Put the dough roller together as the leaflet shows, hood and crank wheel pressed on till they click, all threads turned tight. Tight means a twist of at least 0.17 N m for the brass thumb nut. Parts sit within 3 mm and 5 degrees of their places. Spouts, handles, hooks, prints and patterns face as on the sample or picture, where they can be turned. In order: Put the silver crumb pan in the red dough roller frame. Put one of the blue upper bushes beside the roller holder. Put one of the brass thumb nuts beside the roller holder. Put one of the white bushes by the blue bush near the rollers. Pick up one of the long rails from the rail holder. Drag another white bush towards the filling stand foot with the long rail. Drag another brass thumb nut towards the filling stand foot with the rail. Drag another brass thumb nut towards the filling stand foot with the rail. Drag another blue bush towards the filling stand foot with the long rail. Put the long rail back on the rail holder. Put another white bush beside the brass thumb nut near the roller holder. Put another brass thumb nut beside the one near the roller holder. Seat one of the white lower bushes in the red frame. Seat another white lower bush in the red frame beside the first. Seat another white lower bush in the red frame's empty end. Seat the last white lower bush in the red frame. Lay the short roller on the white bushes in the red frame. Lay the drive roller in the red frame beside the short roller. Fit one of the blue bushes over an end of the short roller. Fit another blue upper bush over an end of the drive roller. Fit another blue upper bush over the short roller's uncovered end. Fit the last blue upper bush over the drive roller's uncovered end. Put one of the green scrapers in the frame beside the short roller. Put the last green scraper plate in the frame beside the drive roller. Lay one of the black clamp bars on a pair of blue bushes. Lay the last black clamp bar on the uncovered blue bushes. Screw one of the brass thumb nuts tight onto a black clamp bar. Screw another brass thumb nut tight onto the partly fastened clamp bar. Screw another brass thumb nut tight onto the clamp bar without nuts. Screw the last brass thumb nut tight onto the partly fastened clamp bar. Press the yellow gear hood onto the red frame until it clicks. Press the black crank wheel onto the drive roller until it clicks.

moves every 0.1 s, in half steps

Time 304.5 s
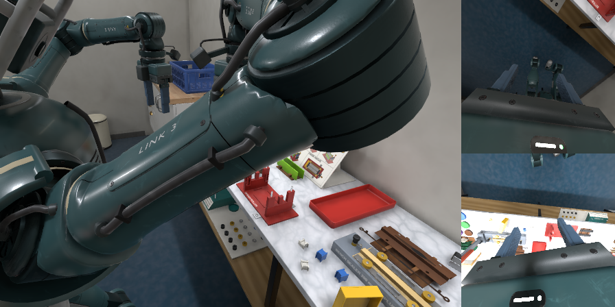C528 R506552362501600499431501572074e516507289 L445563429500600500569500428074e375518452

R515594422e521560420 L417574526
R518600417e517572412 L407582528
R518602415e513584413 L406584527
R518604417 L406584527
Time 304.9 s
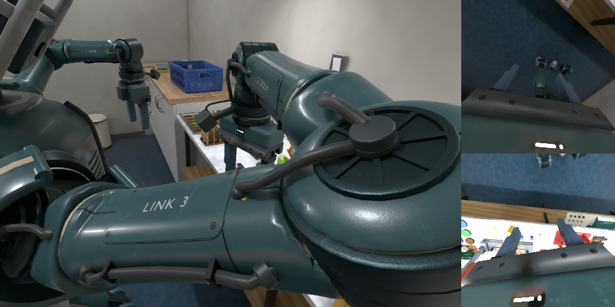C528 R510572345501600500431501572074e519522271 L427580434500600500569500428074e355532454

R518606417500500500500 L404586527
R518604417 L406586527
R518600417500500500500 L408582526
R514590426 L418572524
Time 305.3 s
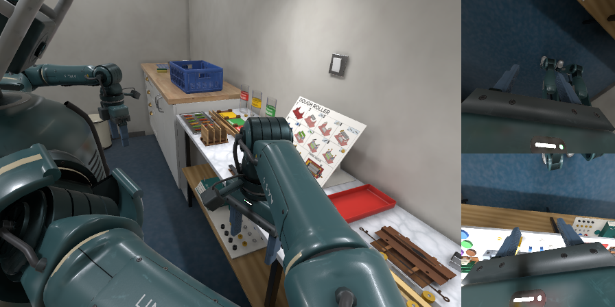C528 R514595327500600500431500572074e516546252 L407598440500600500569500427074e332549447

R512578436500500500500e451586438 L430560520
R511556455e459552456 L451544515
R508536469 L469528509
R506516485 L485514505
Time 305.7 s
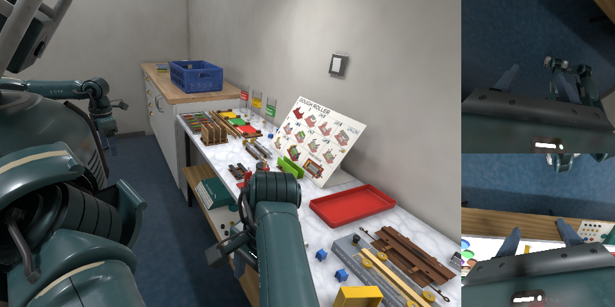C528 R515608317500600500431500572074e507560242 L395608442500600499569500427074e321558438

L495504502
R500500500
hold
hold
E513491
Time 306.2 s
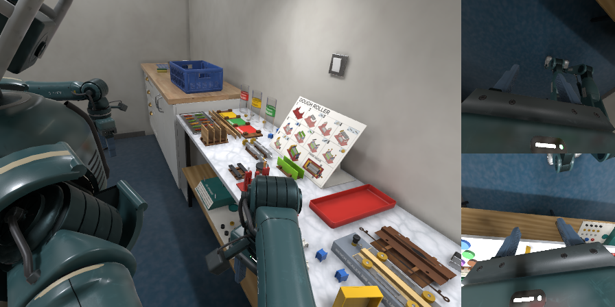C528 R516608316500600500431500572074e506560242 L395608443500600500569500427074e320558437

E536475
E559459
E565455
E549467
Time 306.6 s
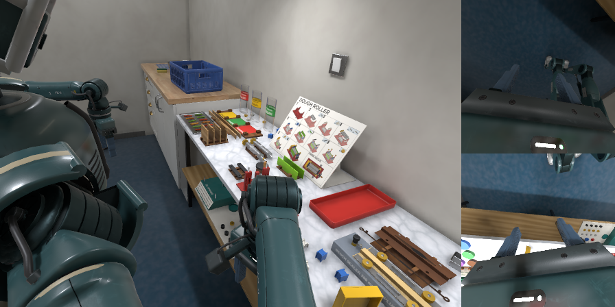C528 R516608316500600500431500572074e506560242 L395608443500600500569500427074e320558437

hold
hold
hold
hold
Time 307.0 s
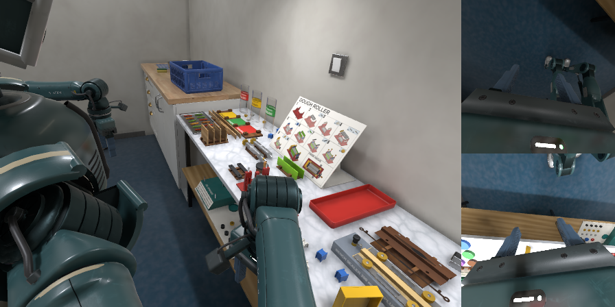C528 R516608316500600500431500572074e506560242 L395608443500600500569500427074e320558437

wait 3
B501498504
B504493512
B507488522
B510483531
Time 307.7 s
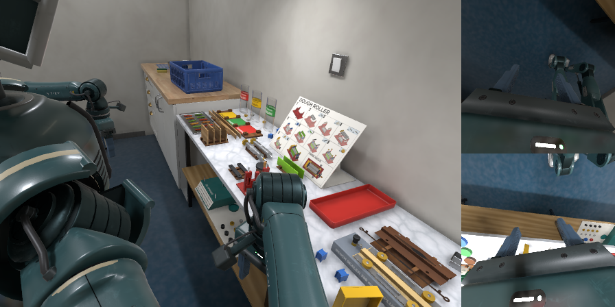C528 R519608319500600500428500570074e512560244 L394608442500600500571500430074e320558433

B513478540
B515474547
B517471554
B519468559
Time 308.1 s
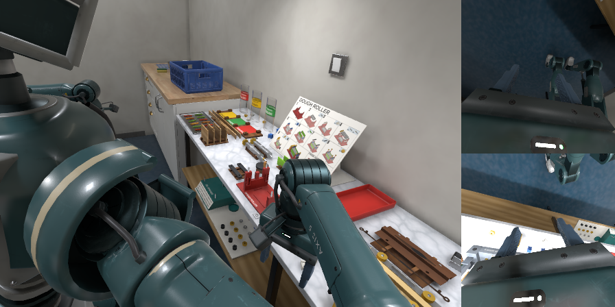C528 R531608331500600500420500560074e534560256 L391608436500600500580500440074e319558418

B521466563
B523464566
B523464568
B523464568
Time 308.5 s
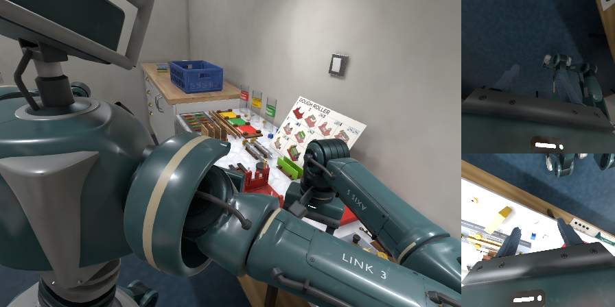C528 R547608351500600500410500543074e564560279 L389608427500600500590500456074e321558396

B522465566
B522465564
B520467560
B518470555
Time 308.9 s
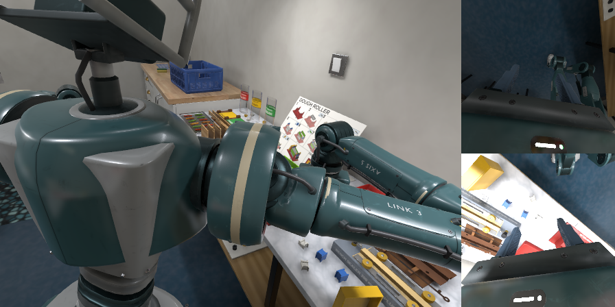C528 R558608374500600500403500526074e588560305 L389608419500600500597500474074e328558375

B516474549
B513478541
B510483532
B507488523
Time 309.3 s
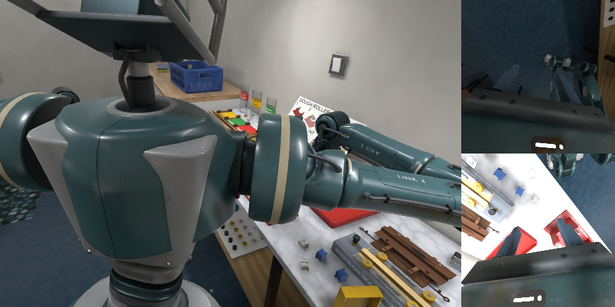C528 R562608389500600500401500513074e601560325 L389608413500600500599500486074e334558362

B504493514
hold
hold
B500500500 E499500
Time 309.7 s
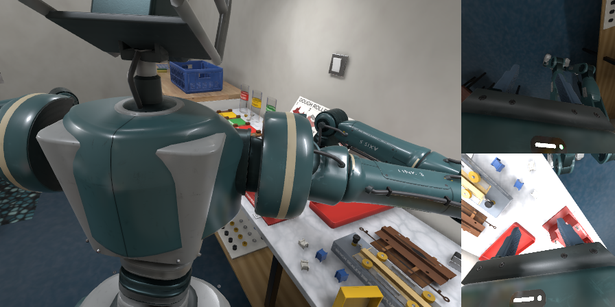C528 R563608392500600500401500511074e603560330 L389608412500600500599500489074e335558360

E488503
E463511
E429521
E396531
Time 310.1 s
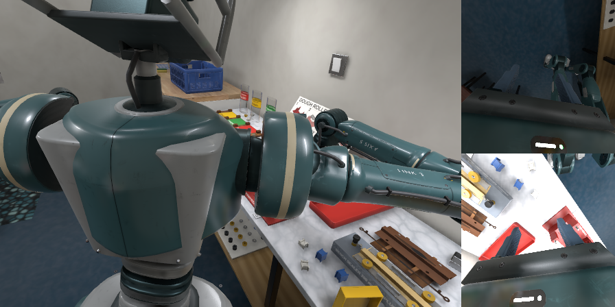C528 R563608393500600500401500511074e603560330 L389608412500600500599500489074e335558360

E374538
E367540
E376537
E401530
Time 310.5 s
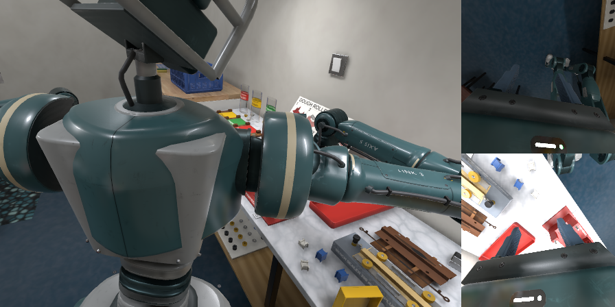C528 R563608393500600500401500511074e603560330 L389608412500600500599500489074e335558360

E437519
hold
hold
hold
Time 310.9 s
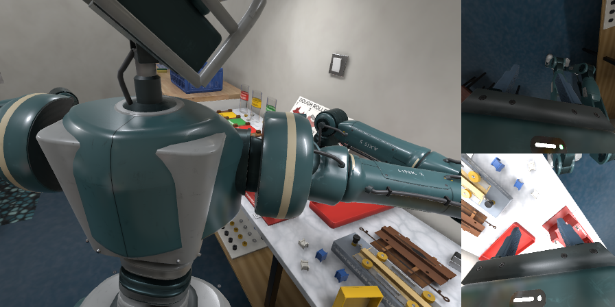C528 R563608393500600500401500511074e603560330 L389608412500600500599500489074e335558360

hold
hold
hold
R513502498500508500500
R531504493499518497500
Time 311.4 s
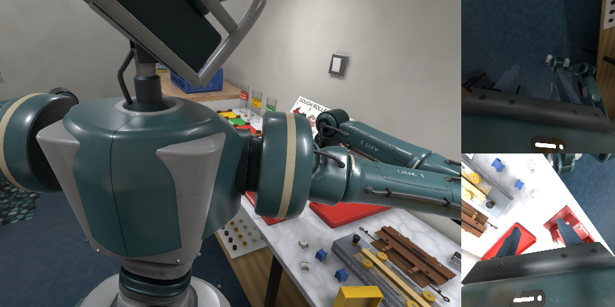C528 R564608392500600500401500515074e603560329 L389608412500600499599500489074e335558360

R559506486497536496500
R582508482498552495500
R601510476499564493500
R613512473497570492500
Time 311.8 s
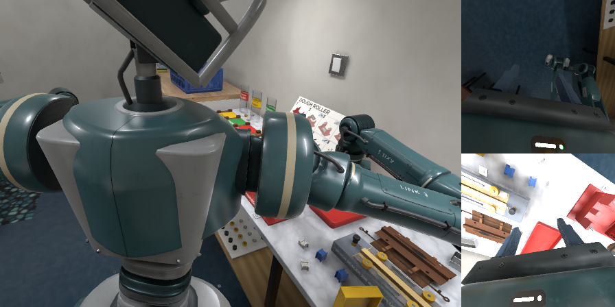C528 R582610388504600498414504551074e600566319 L389608412500600500599500489074e335558360

R616512472497572492500e485502456
R617510470498572490500
R617508470498572490500
R618508471499572488500e493506487
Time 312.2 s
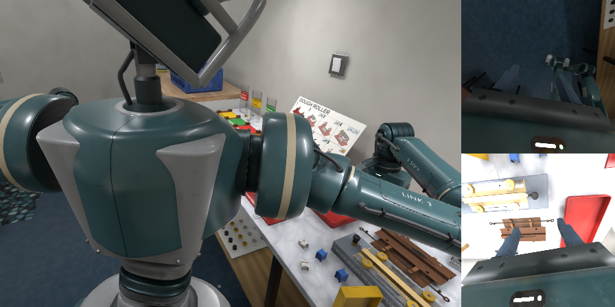C528 R607612381508599493452510587074e597567311 L389608412500600500599500489074e335558360

R618508473499572488500e497506496
R618506473499572488500e503496506
R618504473502572488500e507492513
R618504473502572488500e509494518
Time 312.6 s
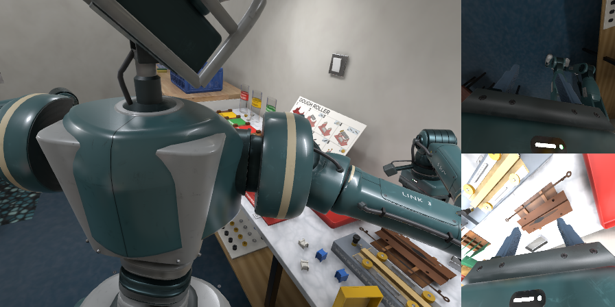C528 R631613375511599488504511599074e597567311 L389608412500600499599500489074e335558360

R616502472501572485500e511492526
R617500475502572483500e516484535
R618500473502572483500e518480543
R616504472504570484500e519478550
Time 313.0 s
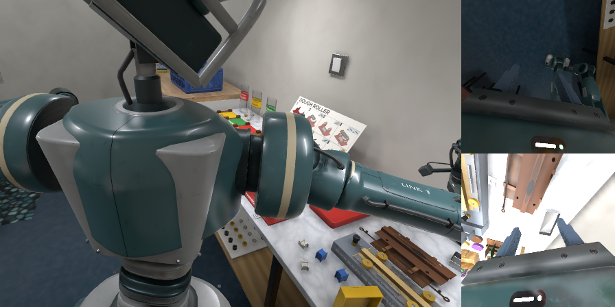C528 R655614368513598483554507584074e600564318 L389608412500600499599500489074e335558360

R607516477504566484500e521472560
R593530481503558486500e516470565
R565540488501538489500
R534546495501518494500
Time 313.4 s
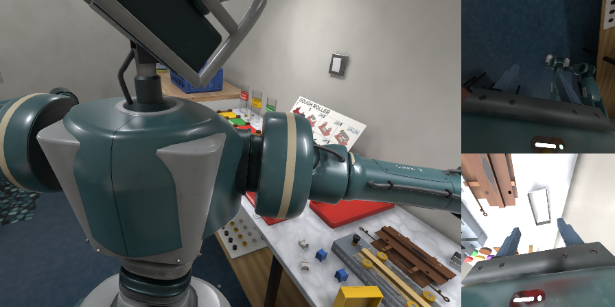C528 R672621364514597479580501560074e603559330 L389608412500600499599500489074e335558360

R513552500500506496500
R506556501
R505564498
R505568494
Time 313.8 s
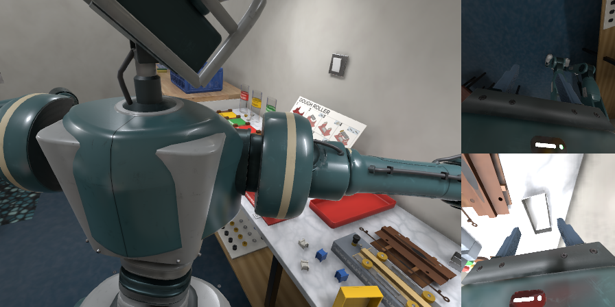C528 R673633364515596479581500559074e604557336 L389608412500600500599500489074e335558360

R506558492
R505538494e500506527
R504518497e498508512
Re499504502
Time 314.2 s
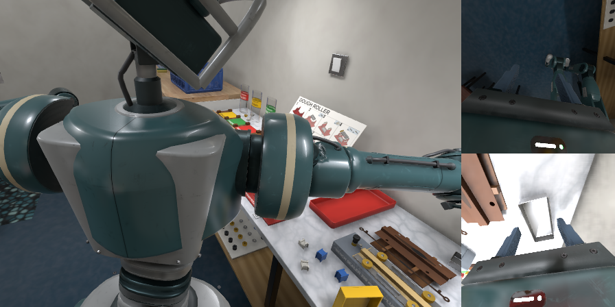C528 R674640362516597479581500559074e604558342 L389608412500600499599500489074e335559360

R499500502
hold
hold
hold
R505506494
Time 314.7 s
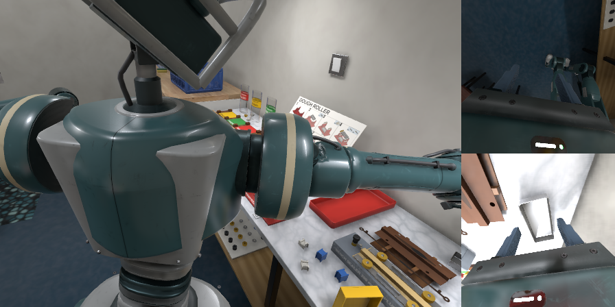C528 R674640363516597479581500559074e604558342 L389608412500600500599500489074e335558360

R513514489500498500500
R513522489
R509530491
R506530492
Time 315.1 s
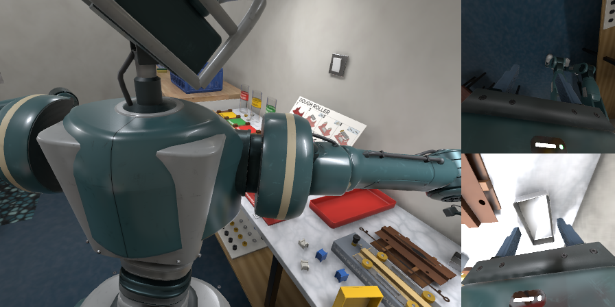C528 R676646360516597479580500560074e604560347 L389608412500600500599500489074e335558360

R505524494
R504514497
hold
hold
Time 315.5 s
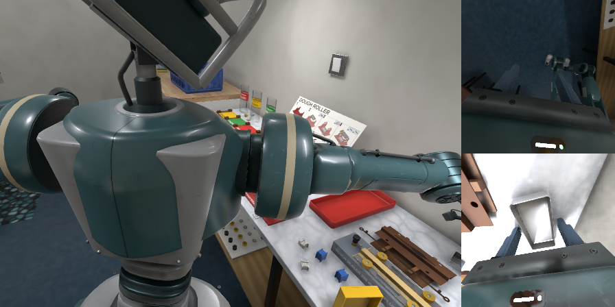C528 R677648360516597479580500560074e603563350 L389608412500600500599500489074e335558360

hold
R498500499500500500477
hold
hold
R500500500
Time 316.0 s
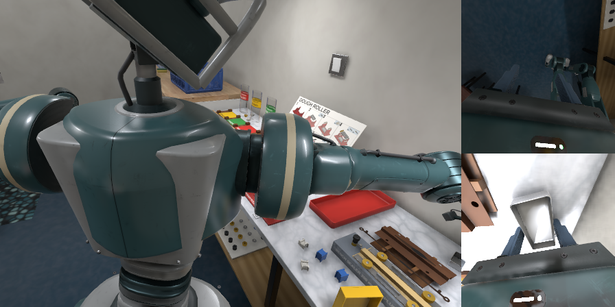C528 R677648360516597479580500560056e603563350 L389608412500600500599500489074e335558360

hold
hold
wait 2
R500488500e502498483
R498474499
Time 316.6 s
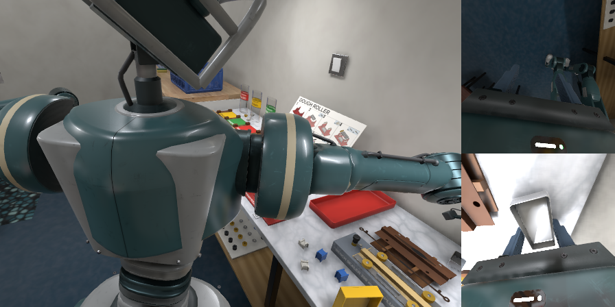C528 R676647360516597479580500560055e604563348 L389608412500600499599500489074e335558360

R494460495
R487454495
R483462493
R481470493
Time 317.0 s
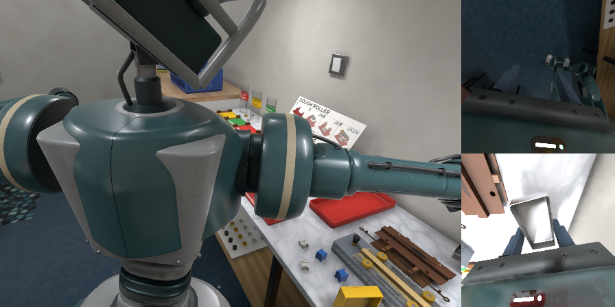C528 R674638358516597479580500560055e604558337 L389608412500600500599500489074e335558360

R481462493
R481444493
R485422494
R486410502
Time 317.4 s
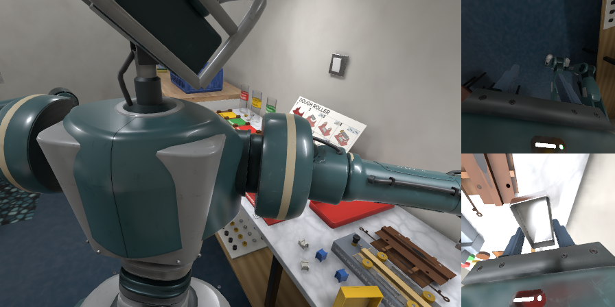C528 R670625357516597480580499560055e603557326 L389608412500600500599500489074e335558360

R469420520
R444442539499502502500
R416468558499504502500
R399488569499506502500
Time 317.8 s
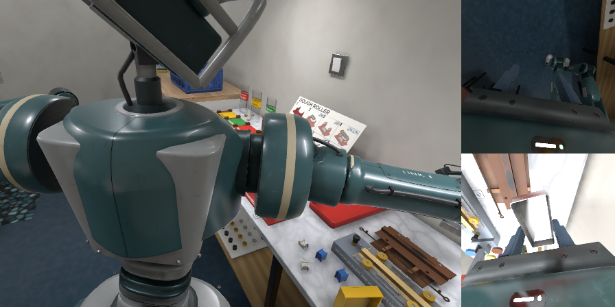C528 R657614367516596479581499558055e601556320 L389608412500600500599500489074e335558360

R390498574499506502500
R387502574501506503500
R386502576501506503500
R385502578500506504500
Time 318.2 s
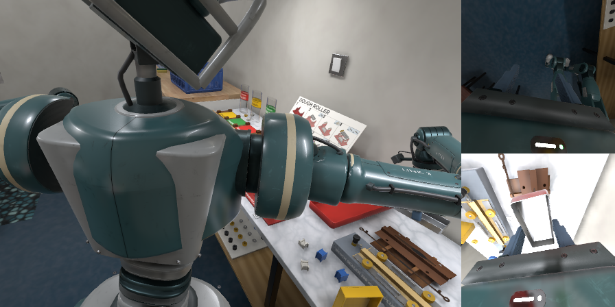C528 R634614382515597479584499554055e602555322 L389608412500600500599500489074e335558360

R385502578498506504500
R386502576499506502500
R385502578501506503500
R387502574501506503500
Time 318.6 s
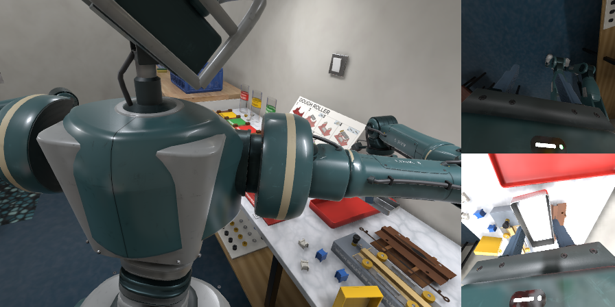C528 R610614398513597478586500551055e604555334 L389608412500600500599500489074e335558360

R389500575499506502500
R389500575500506500500e497494593 Le499500502
R389500575500506500500e490492598
R389498575500506500500e482492604
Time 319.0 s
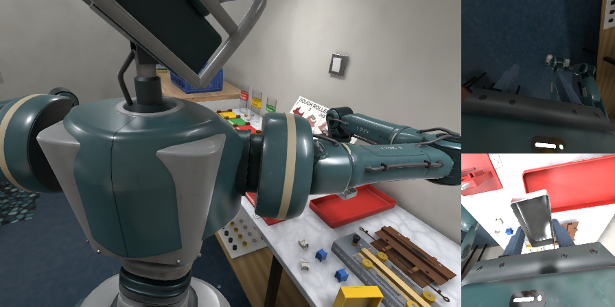C528 R587614414513596477588499547055e603554353 L389608412500600500599500489074e335559360

R390500574499506502500e473496608
R388500577e464494608
R389500575502506501500e457498604
R392500573500506500500e447498603
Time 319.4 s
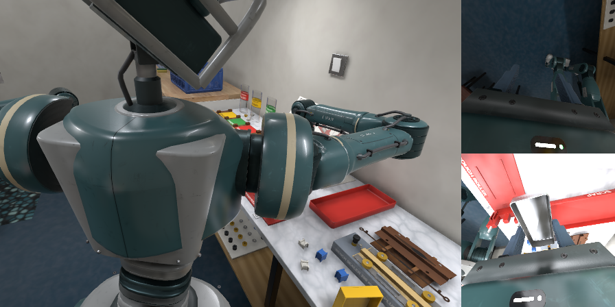C528 R564614431512597477590500544055e596554376 L389608412500600500599500489074e335559360

R406506564500506500500
R427514550
R455520531502502501500
R478522516
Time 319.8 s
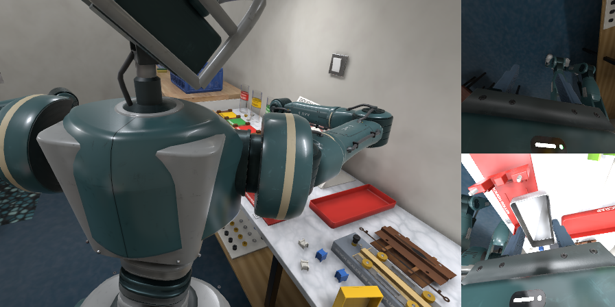C528 R550618440511597477591500542055e586555391 L389608412500600499599500489074e335559360

R495514506
hold
R500500500
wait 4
R492502494
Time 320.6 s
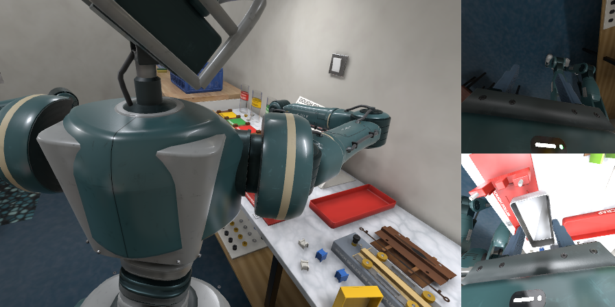C528 R550619440511597477591500542055e586556392 L389608412500600500599500489074e335559360

R482506486
R467512476
R458522469
R460538473
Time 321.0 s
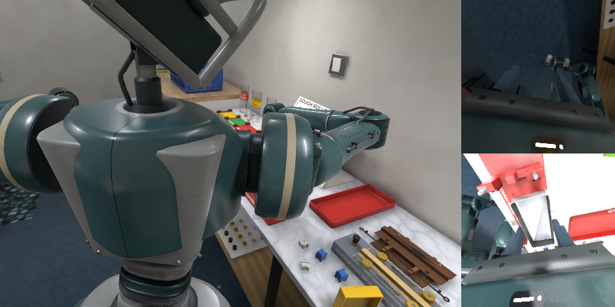C528 R544622436511597477591499542055e586557392 L389608412500600500599500489074e335559360

R473556479498500499500
R487566491
R496568498500500500500
R500558500
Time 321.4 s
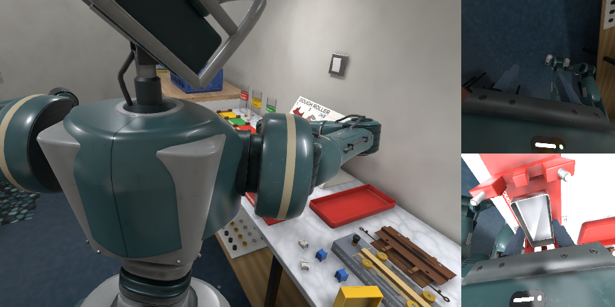C528 R540635433512596476591499542055e584563394 L389608412500600499599500489074e335559360

R500546500
R502534501
R502524501
R500512500
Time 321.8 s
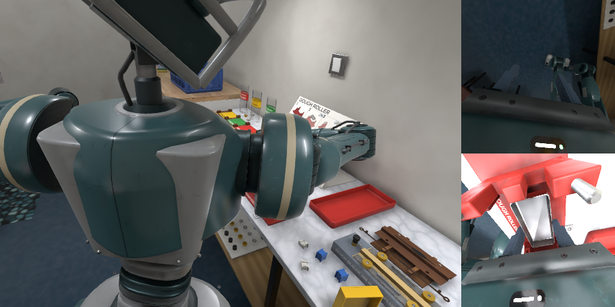C528 R540643433512596477591499542055e583566394 L389608412500600500599500489074e335559360

hold
R500500500
hold
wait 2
R498504499
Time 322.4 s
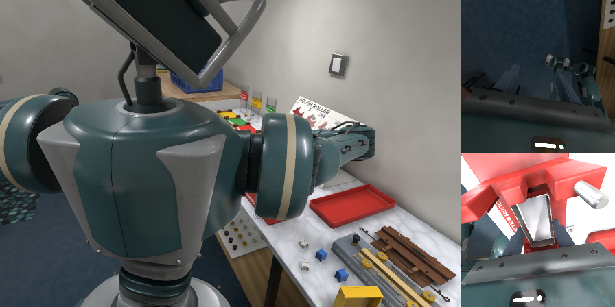C528 R540643433512597477591499542055e583567394 L389608412500600500599500489074e335559360

R497510501499500502500
R498514499
R498512499
R500508500
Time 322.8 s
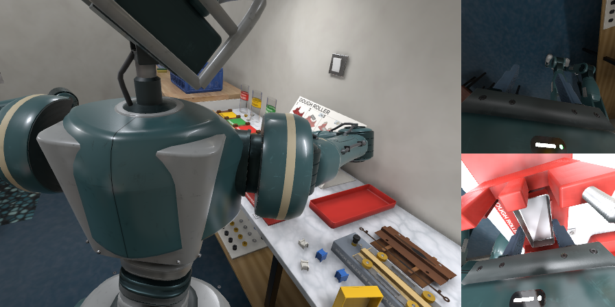C528 R540645433511596476591500542055e582568394 L389608412500600500599500489074e335559360

hold
R500506500
hold
hold
R498506499
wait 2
R499506497
R501506498
hold
R502506501
R501506503
